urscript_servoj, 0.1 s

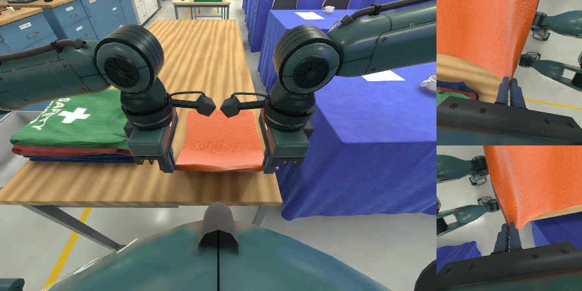R joints 121 35 -109 127 112 -76 -5, 317 -104 928, -2 -2 -100, 100 1 -2, 4. L joints 90 36 -77 127 99 -101 1, 320 102 928, -1 0 -100, -100 2 1, 6. Torso joints 297. Base. Head 0 48. Camera 108 0 1223, 67 0 -74, 0 -100 0
servoj([2.1164, 0.6053, -1.8942, 2.2209, 1.9515, -1.3349, -0.0882]) # right
rq_move(246) # right
servoj([1.5730, 0.6318, -1.3369, 2.2158, 1.7296, -1.7606, 0.0142]) # left
rq_move(242) # left
set_torso([0.297])
set_base([0.000, 0.000, 0.0000])
set_head([0.0004, 0.8387])

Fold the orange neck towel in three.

servoj([2.1343, 0.6094, -1.8690, 2.2093, 2.0004, -1.3651, -0.1014]) # right
rq_move(252) # right
servoj([1.6170, 0.6274, -1.3349, 2.2116, 1.7832, -1.7610, 0.0245]) # left
rq_move(238) # left
set_base([0.000, 0.000, 0.0001])
